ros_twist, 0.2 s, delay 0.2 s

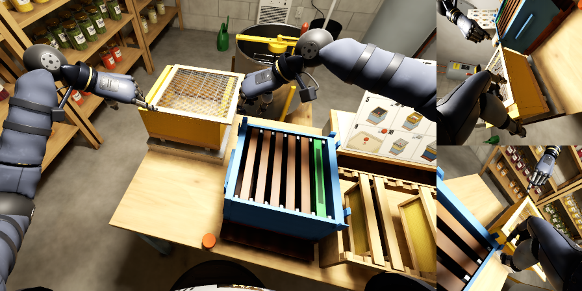R 551 -113 282, 15 -2 -99, 6 100 -1, 14, tips 14 26 124, 15 67 125, 6 43 74, -10 41 65, -21 39 59. L 583 230 275, 41 -3 -91, 7 100 0, 71, tips 15 12 123, 15 -106 124, 6 -43 74, -10 -40 67, -21 -39 59. Base. Camera 124 -2 704, 59 -2 -81, -3 -100 0

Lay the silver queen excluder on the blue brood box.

right_twist: {linear: {x: 0.000, y: 0.000, z: 0.000}, angular: {x: 0.00, y: 0.00, z: 0.00}}
right_gripper: {position: 0.014}
right_thumb: {thumb_x: 0.000, thumb_y: 0.000, thumb_z: 0.000}
right_index: {index_x: 0.000, index_y: 0.000, index_z: 0.000}
right_middle: {middle_x: 0.000, middle_y: 0.000, middle_z: 0.000}
right_ring: {ring_x: 0.000, ring_y: 0.000, ring_z: 0.000}
right_little: {little_x: 0.000, little_y: 0.000, little_z: 0.000}
left_twist: {linear: {x: 0.000, y: 0.000, z: 0.000}, angular: {x: 0.00, y: 0.00, z: 0.00}}
left_gripper: {position: 0.071}
left_thumb: {thumb_x: 0.000, thumb_y: 0.000, thumb_z: 0.000}
left_index: {index_x: 0.000, index_y: 0.000, index_z: 0.000}
left_middle: {middle_x: 0.000, middle_y: 0.000, middle_z: 0.000}
left_ring: {ring_x: 0.000, ring_y: 0.000, ring_z: 0.000}
left_little: {little_x: 0.000, little_y: 0.000, little_z: 0.000}
cmd_vel: {linear: {x: -0.002, y: 0.000}, angular: {z: -0.44}}
